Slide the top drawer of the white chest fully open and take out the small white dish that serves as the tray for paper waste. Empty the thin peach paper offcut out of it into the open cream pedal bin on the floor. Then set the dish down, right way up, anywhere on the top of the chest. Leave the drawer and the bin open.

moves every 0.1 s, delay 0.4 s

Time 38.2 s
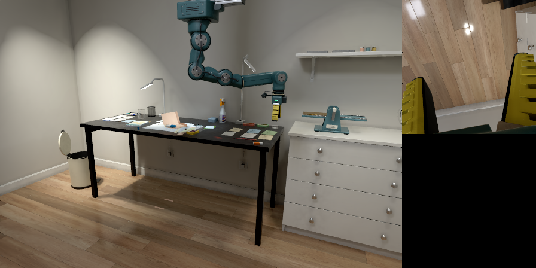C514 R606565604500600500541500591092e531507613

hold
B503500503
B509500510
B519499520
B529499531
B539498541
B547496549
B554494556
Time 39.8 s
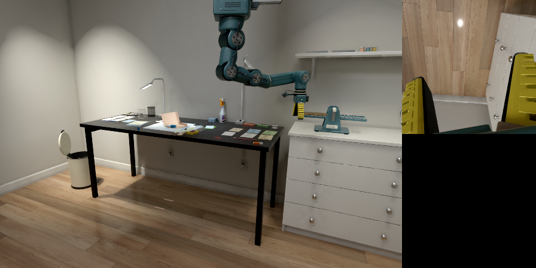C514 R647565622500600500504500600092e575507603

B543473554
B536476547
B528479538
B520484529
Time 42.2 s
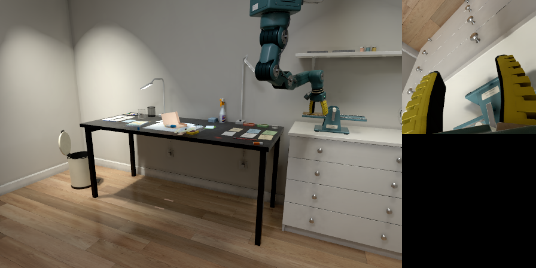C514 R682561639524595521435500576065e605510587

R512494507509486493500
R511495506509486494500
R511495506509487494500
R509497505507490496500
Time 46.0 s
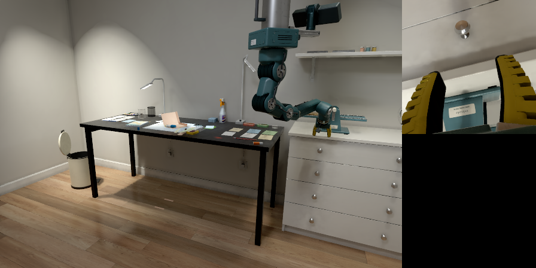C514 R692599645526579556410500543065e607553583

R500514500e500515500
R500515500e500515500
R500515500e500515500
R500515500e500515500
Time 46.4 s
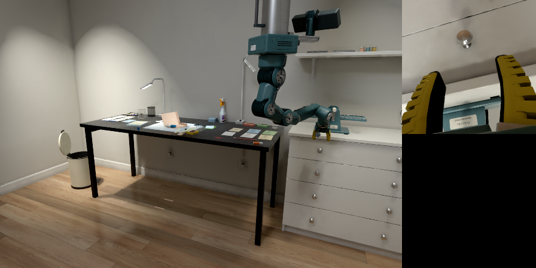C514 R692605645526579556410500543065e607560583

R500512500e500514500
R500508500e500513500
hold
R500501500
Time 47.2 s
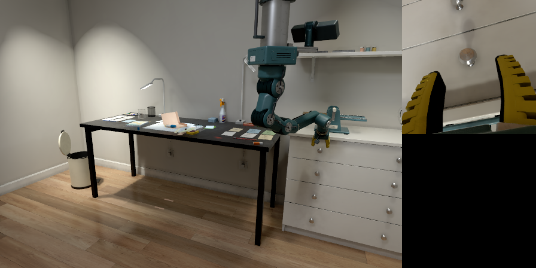C514 R692614645526579556410500543065e607570583

R507515512
R509520517
R509521517
R510521517
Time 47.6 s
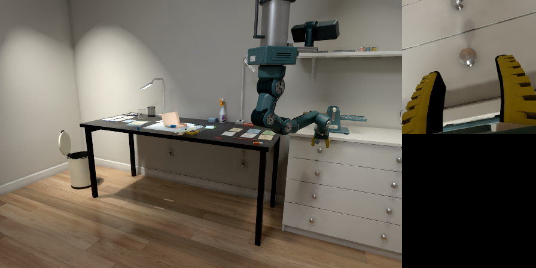C514 R692615645526579556410500543065e608570584

R510521517
R508518515
R505513511
R503507505
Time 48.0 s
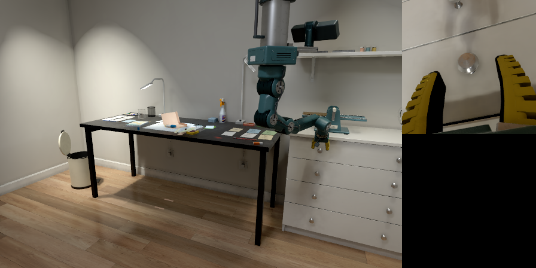C514 R696623652526579556410500543065e614570589

hold
hold
R500500501500500499460
R500500501500500499460
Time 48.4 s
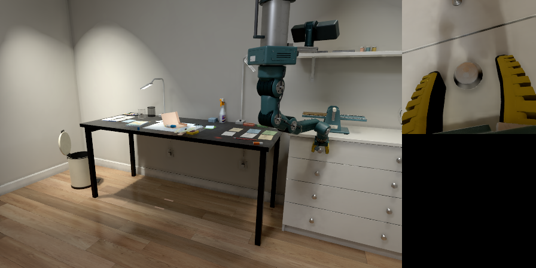C514 R699630658526579556410500543065e618569593

R500500501500500500460
R500500501500500500460
R501500501500500500460
R500500501500500500490
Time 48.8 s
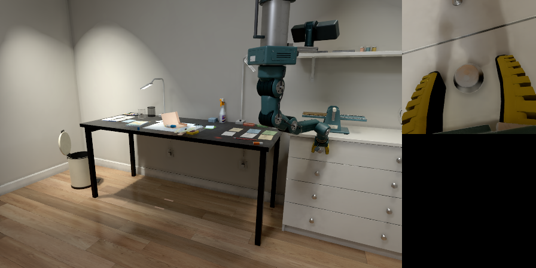C514 R699630658527579556410501543064e617570593

R501500501500500500490
R501500501500500500490
R500500501500500500490
hold
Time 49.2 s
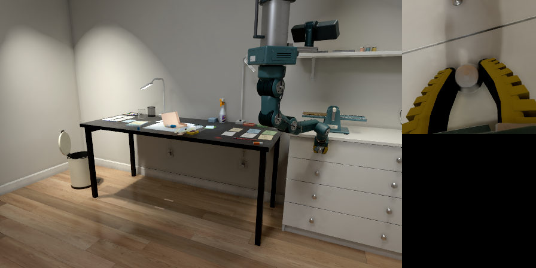C514 R699630658527579556410500543028e617570593

hold
hold
hold
hold
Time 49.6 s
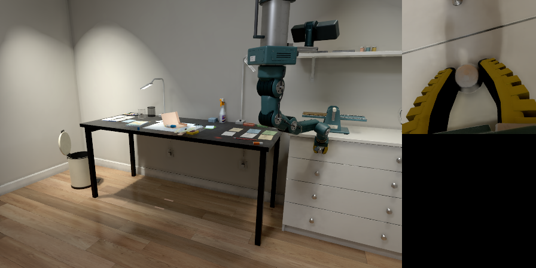C514 R699630658527579555410500543028e617570593

R495500489
R489500476
R481501459
R475501446
R472501441
R475501446
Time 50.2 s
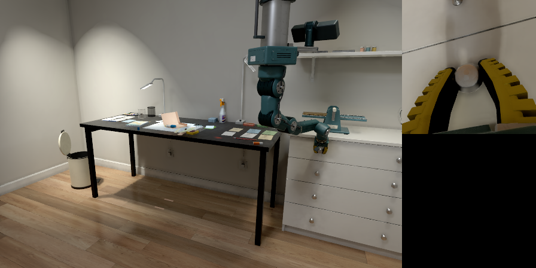C514 R698630656527578557409500542029e615571590

R476501449
R476501449
R475501447
R475502447
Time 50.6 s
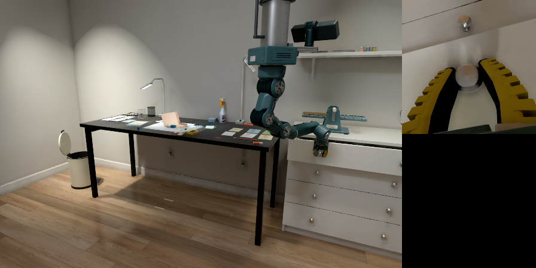C514 R688630635527578557409501543028e602575578

R475502447
R475502447
R475502447
R476502448
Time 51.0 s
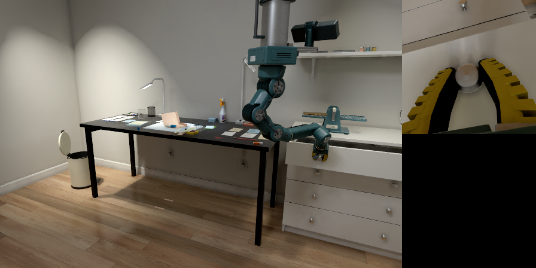C514 R679630616527578557409500542028e589575570

R477502452
R480501457
R484501466
R487501472
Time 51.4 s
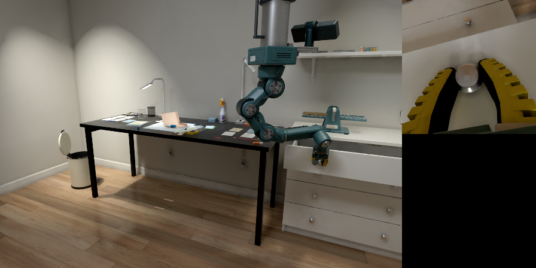C514 R670630596527578557409500542028e579574568

R489501477
R490501478e497503503
R492501484e498504502
hold
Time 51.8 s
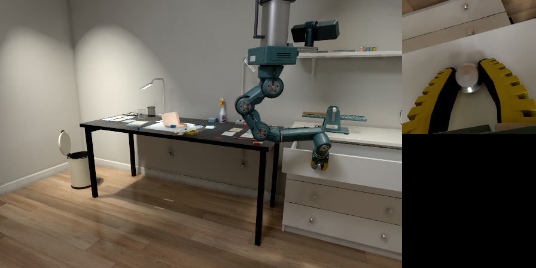C514 R664630583527578557409500542028e576574569

hold
hold
hold
R496501491498501501521
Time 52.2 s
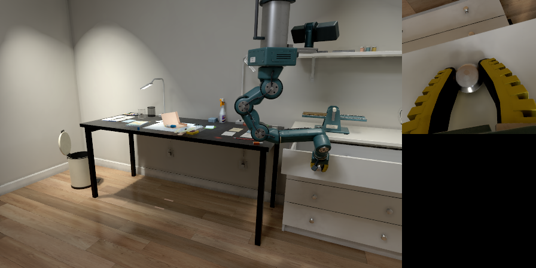C514 R662630580527578557409500542028e575575570

hold
hold
R500500500500500500500
hold
hold
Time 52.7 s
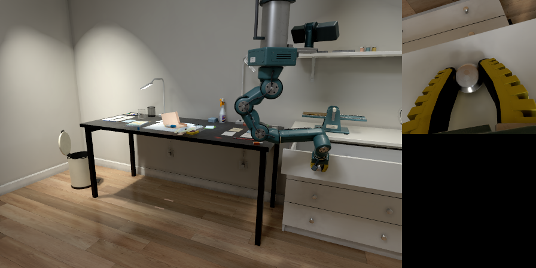C514 R662630578527579556410500543034e575574570

R501494498500500500540
R501482496500500500540
R502469493499500501540
R505459491497500502532
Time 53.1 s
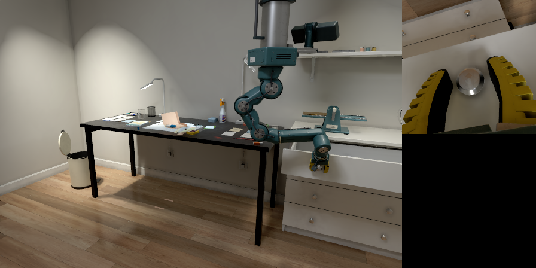C514 R661630577527579556410500543048e575574570

R511452492495500503500
R516450494492500504500
R521451499489499505500
R526454503488499506500
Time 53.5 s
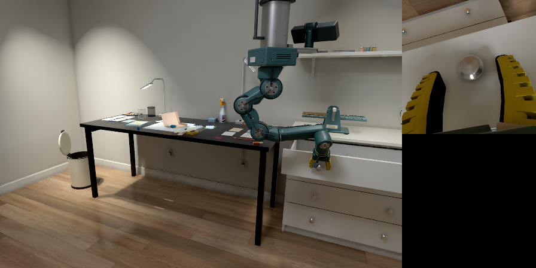C514 R662621575526580555410500543079e576572570

R531459509487500507500
R536466515486500507500
R538474521486500506500
R537480523488500505500
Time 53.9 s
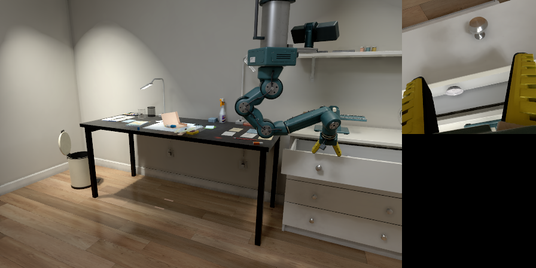C514 R669600573521587544410501543092e589568568

R531486521490500504500
R524490516492500503500
R515494510495500502500
hold
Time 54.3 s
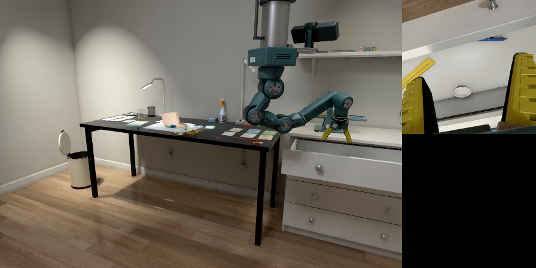C514 R684587580512596525410500543092e611561572

hold
hold
R501500500
B503498503
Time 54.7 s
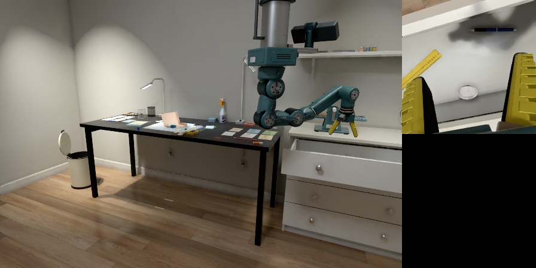C514 R693583586507599516410500543092e620556576

B511490513
B523479527
B534470538
B539463545
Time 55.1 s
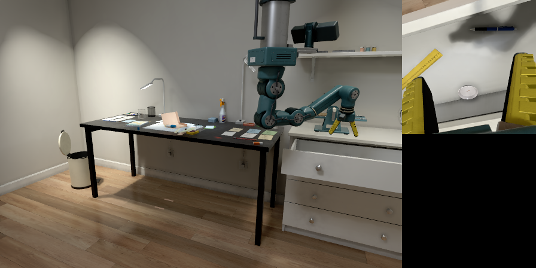C514 R693583586507599516410500543092e620556576

B538460547
B534463543
B526470534
B515480522
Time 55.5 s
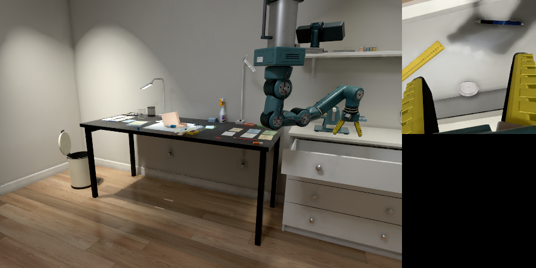C514 R704583590506598516406500535092e635556573

hold
hold
hold
hold
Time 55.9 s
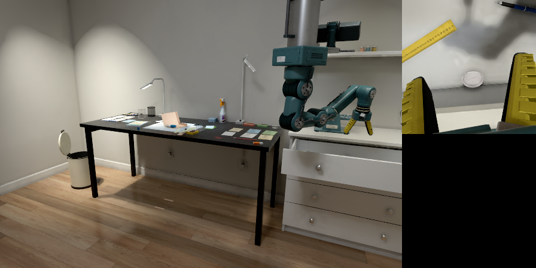C514 R719583593504598517403500524092e649556569

hold
hold
R502507508503502499500
R505516517506504499500
